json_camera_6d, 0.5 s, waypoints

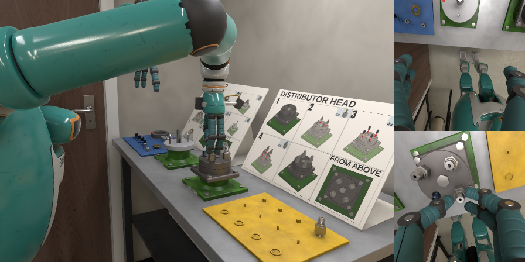R 38 42 787, -3 97 24, 24 24 -94, 15, tips 0 -17 146, 12 15 146, -12 15 146. L -156 -146 934, -2 97 24, 49 22 -85, 126, tips 0 75 145, 12 -74 147, -12 -74 147. Base. Camera 355, 2 -97 -23
{"right": {"position": [0.038, 0.042, 0.787], "rotation": [0.969, -0.029, 0.245, 0.244, 0.237, -0.940], "gripper": 0.015, "thumb": [0.000, -0.017, 0.146], "index": [0.012, 0.015, 0.146], "middle": [-0.012, 0.015, 0.146]}, "left": {"position": [-0.156, -0.146, 0.934], "rotation": [0.873, -0.097, 0.478, 0.487, 0.218, -0.846], "gripper": 0.126, "thumb": [0.000, 0.075, 0.145], "index": [0.012, -0.074, 0.147], "middle": [-0.012, -0.074, 0.147]}, "base": [0.000, 0.000, 0.000]}

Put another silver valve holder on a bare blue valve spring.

{"right": {"position": [0.041, 0.040, 0.781], "rotation": [0.298, -0.221, 0.928, 0.954, 0.101, -0.282], "gripper": 0.015, "thumb": [0.000, -0.017, 0.146], "index": [0.012, 0.015, 0.146], "middle": [-0.012, 0.015, 0.146]}, "left": {"position": [-0.156, -0.146, 0.934], "rotation": [0.873, -0.096, 0.478, 0.487, 0.218, -0.846], "gripper": 0.126, "thumb": [0.000, 0.075, 0.145], "index": [0.012, -0.074, 0.147], "middle": [-0.012, -0.074, 0.147]}, "base": [0.000, 0.000, 0.000]}
